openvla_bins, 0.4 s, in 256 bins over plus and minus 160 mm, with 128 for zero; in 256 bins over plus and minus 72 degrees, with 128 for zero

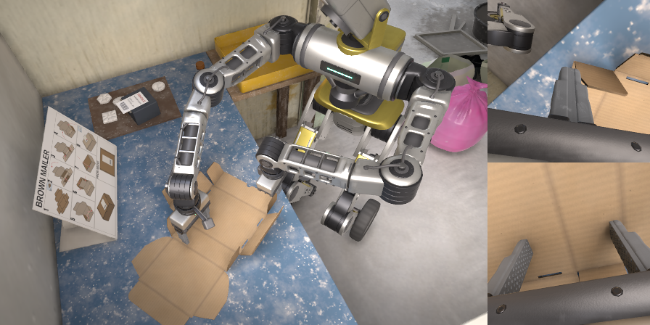R -138 186 1079, 5 61 79, -56 67 -48, 85. L 97 76 1080, 15 48 86, -53 78 -34, 0. Base. Camera 975, -5 -61 -79

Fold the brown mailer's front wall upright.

128 128 128 128 128 128 197 107 146 100 119 124 132 0 128 128 128
